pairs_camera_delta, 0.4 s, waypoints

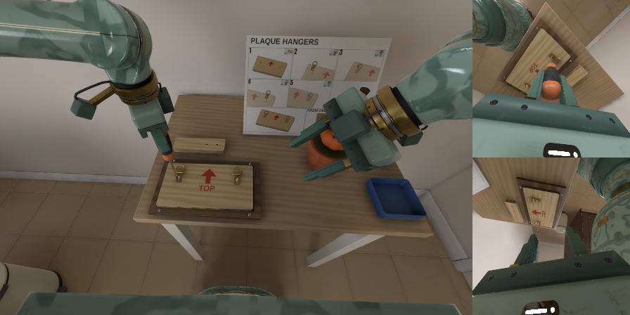R 120 2 348, -59 43 69, 24 90 -35, 56. L -163 -38 430, -1 58 81, -43 -73 53, 29. Base. Head 1 54. Camera 516, 0 -59 -80

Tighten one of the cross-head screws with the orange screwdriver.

R: position x=+0 y=+0 z=+0 | L: position x=-3 y=+4 z=+1 rotation rx=+0.0 ry=+31.9 rz=+44.0 grip=-28 | base forward=+0 left=+0 turn_left=+0.0
